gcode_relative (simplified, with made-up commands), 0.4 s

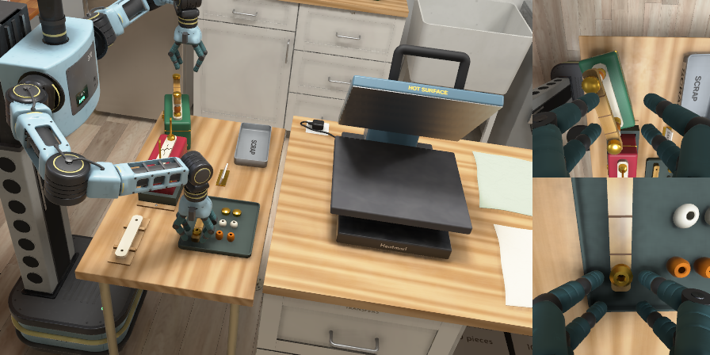R 501 -269 35, 0 0 -100, 100 1 0, 33, tips 19 -25 131, 19 25 131, -19 24 131, -19 -24 131. L 353 269 254, 0 0 -100, 100 0 0, 44, tips 19 30 131, 19 -30 131, -19 -30 131, -19 30 131. Base. Camera 736 -1334 1090, -4 79 -61, 99 12 9

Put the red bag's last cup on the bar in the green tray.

T1 G91 G1 X-9.1 Y18.1 Z57.1 A0.0 B0.0 C-12.6 S33.9
T1 M100 (middle) 0.0 1.1 -0.1
T2 G91 G1 X0.0 Y0.0 Z0.0 A0.0 B0.0 C0.0 S43.8
